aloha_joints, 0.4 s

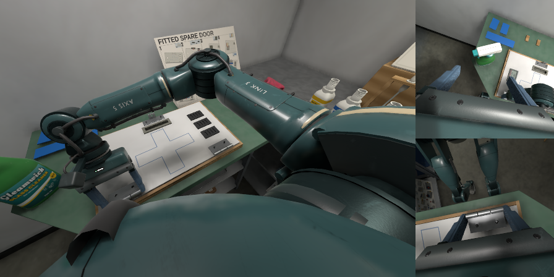R joints 91 -1 -99 85 -63 85 81, 316 85 42, -42 -2 -91, -3 100 -1, 80. L joints 140 68 -99 120 -80 99 -122, 396 302 309, 46 7 -88, 14 -99 -1, 105. Torso joints 307. Base. Head -31 49. Camera 96 -40 419, 56 -34 -76, -52 -86 0
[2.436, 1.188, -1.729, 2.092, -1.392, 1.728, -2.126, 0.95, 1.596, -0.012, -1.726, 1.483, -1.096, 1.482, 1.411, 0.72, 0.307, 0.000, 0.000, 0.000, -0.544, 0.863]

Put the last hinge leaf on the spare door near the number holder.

[2.436, 1.188, -1.729, 2.092, -1.393, 1.727, -2.126, 0.95, 1.593, -0.012, -1.730, 1.483, -1.100, 1.478, 1.411, 0.60, 0.307, 0.000, 0.000, 0.000, -0.543, 0.863]
